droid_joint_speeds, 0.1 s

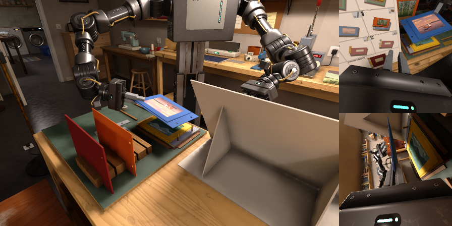R joints 57 66 -98 76 12 58 -27, 533 -378 126, 32 93 -19, -4 -19 -98, 4. L joints 56 5 -41 53 -60 -4 -162, 665 -68 135, 20 -86 -48, -98 -14 -15, 15. Torso joints 831. Base. Camera 1156 -391 413, -86 17 -48, 19 98 0

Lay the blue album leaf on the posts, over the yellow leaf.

[-0.37, -0.20, 0.26, -0.31, 0.16, 0.22, 0.28, 1.00, 0.00, 0.00, 0.00, 0.00, 0.00, 0.00, 0.00, 0.87, 0.000, 0.000, 0.000, 0.00]
